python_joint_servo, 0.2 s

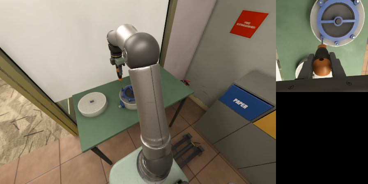R joints 10 24 3 84 -1 72 80, 579 -76 296, 0 0 -100, -100 -5 0, 31. Torso joints 511. Base. Camera 1 110 723, 59 -34 -73, -50 -86 0
arm.servo_j([0.180, 0.421, 0.055, 1.460, -0.024, 1.259, 1.398])
arm.gripper.move(0.031)
torso.move(0.511)
base.move(0.000, 0.000, 0.000)

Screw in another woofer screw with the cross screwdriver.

arm.servo_j([0.104, 0.425, -0.051, 1.459, 0.021, 1.257, 1.887])
arm.gripper.move(0.022)
